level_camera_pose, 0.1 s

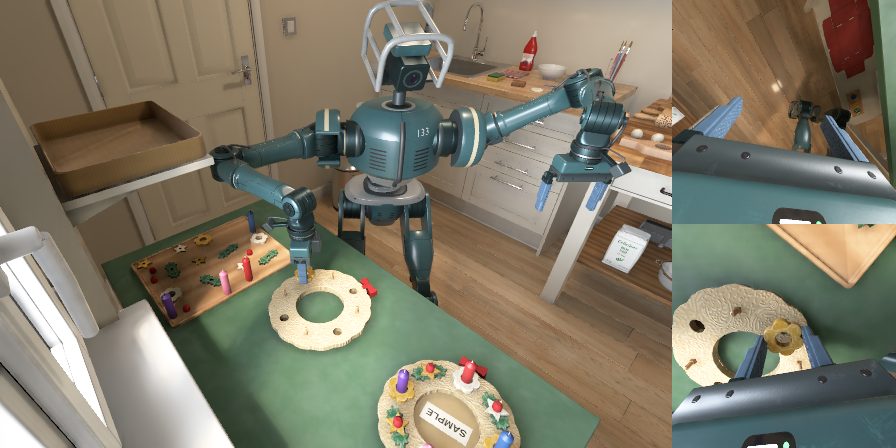R -86 653 709, 0 100 1, 5 -1 100, 49. L 536 469 732, 0 100 0, -100 0 -1, 110. Base. Camera 705, 0 58 82, 100 1 0
R479663427500600501505499600049 L634617433500600500400500499110 B500500500

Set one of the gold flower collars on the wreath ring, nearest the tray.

R478664428500600501505499600041
